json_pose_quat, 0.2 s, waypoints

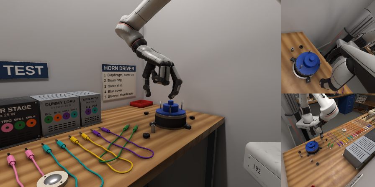R 370 -368 951, 0 1 -100, -93 36 1, 76, tips 21 18 177, 34 115 178, 9 115 178, -14 57 93, -30 56 84. Base. Camera 422 260 1038, 4 -99 -14, -100 -4 0
{"arm": {"position": [0.370, -0.368, 0.951], "rotation": [0.002, -0.565, 0.825, 0.005], "gripper": 0.076, "thumb": [0.021, 0.018, 0.177], "index": [0.034, 0.115, 0.178], "middle": [0.009, 0.115, 0.178], "ring": [-0.014, 0.057, 0.093], "little": [-0.030, 0.056, 0.084]}, "base": [0.000, 0.000, 0.000]}

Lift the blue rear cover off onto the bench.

{"arm": {"position": [0.338, -0.409, 0.949], "rotation": [-0.001, -0.580, 0.815, 0.001], "ring": [-0.014, 0.058, 0.093]}}
